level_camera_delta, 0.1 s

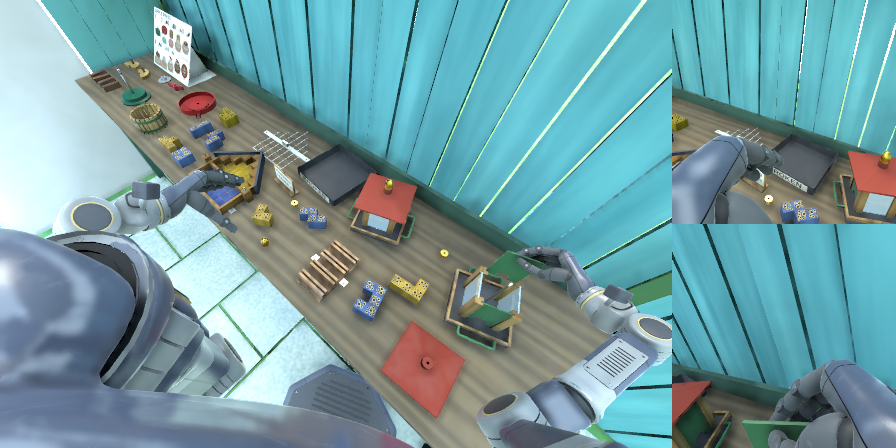R 459 595 296, -67 57 48, 49 -16 86, 0, tips 17 44 121, 22 58 124, 4 57 123, -12 60 122, -28 77 109. L -216 443 356, 67 73 14, 5 14 -99, 96, tips 15 12 123, 21 -106 124, 4 -106 125, -13 -107 122, -28 -104 102. Base. Head 19 56. Camera 1650, 0 83 56, 100 0 0

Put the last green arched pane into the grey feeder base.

R499513500t501510496i499495499m500496498r500500500l500500500 L500500500500500500500
